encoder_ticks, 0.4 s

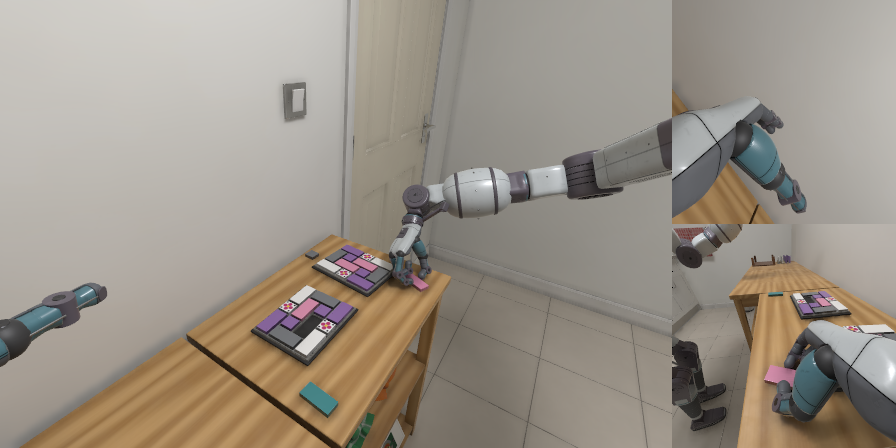R joints 20 60 -19 83 111 -75 -51, 472 -452 9, -43 34 -84, 62 78 0, 13, tips 24 33 134, 26 80 136, 9 54 90. L joints 39 22 2 102 63 -49 58, 814 227 383, 36 -93 -9, -93 -37 8, 119, tips 21 13 152, 30 -130 154, 6 -130 154. Torso joints 525. Camera 455 361 596, 27 -85 -46, -95 -31 2
2276,2735,1830,2993,3313,1195,1464,13,24,33,134,26,80,136,9,54,90,2488,2300,2076,3203,2765,1485,2713,119,21,13,152,30,-130,154,6,-130,154,525

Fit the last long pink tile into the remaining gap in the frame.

2253,2752,1856,3064,3309,1278,1584,0,24,38,131,27,73,133,9,54,84,2488,2300,2076,3202,2765,1485,2712,119,21,13,152,30,-130,154,6,-130,154,525
